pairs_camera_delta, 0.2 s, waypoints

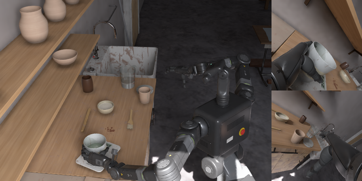R 259 -69 2087, -32 64 70, -75 -62 22, 96, tips 15 -30 113, 21 123 113, 4 124 114, -12 124 110, -29 120 89. L -217 303 1703, -16 -44 89, 99 -4 16, 96, tips 1 19 118, 29 -110 119, 2 -107 120, -21 -104 118, -44 -97 104. Camera 2152, -2 -84 -54

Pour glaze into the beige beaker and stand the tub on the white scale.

R: position x=+0 y=+0 z=+0 rotation rx=-0.1 ry=+0.0 rz=+0.0 thumb thumb_x=+0 thumb_y=+0 thumb_z=+0 index index_x=+0 index_y=+1 index_z=-1 middle middle_x=+0 middle_y=+0 middle_z=+0 ring ring_x=+0 ring_y=-1 ring_z=+0 little little_x=+0 little_y=+0 little_z=+0 | L: position x=+0 y=-1 z=-1 rotation rx=+0.3 ry=-0.1 rz=+0.1 thumb thumb_x=-7 thumb_y=-15 thumb_z=+2 index index_x=+2 index_y=+5 index_z=-1 middle middle_x=+1 middle_y=+0 middle_z=-1 ring ring_x=+0 ring_y=-1 ring_z=-1 little little_x=-3 little_y=+4 little_z=-1
